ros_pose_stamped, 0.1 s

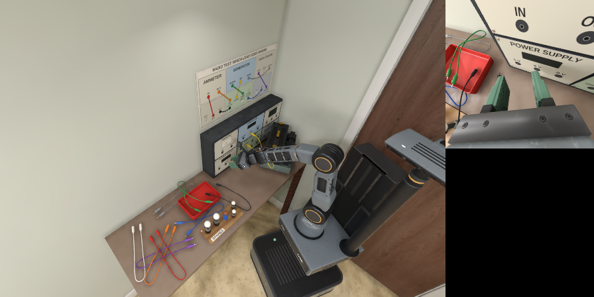R 355 -395 135, 67 -49 -56, -58 -81 3, 42. Base. Camera 689 394 1039, -24 -69 -68, -95 31 1
pose: {position: {x: 0.3555, y: -0.3951, z: 0.1345}, orientation: {x: 0.842, y: -0.264, z: 0.444, w: 0.154}}
gripper: {position: 0.0416}
base: {forward: 0.0000, left: 0.0000, turn_left: 0.000}

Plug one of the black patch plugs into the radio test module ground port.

pose: {position: {x: 0.4054, y: -0.3681, z: 0.0947}, orientation: {x: 0.861, y: -0.226, z: 0.441, w: 0.119}}
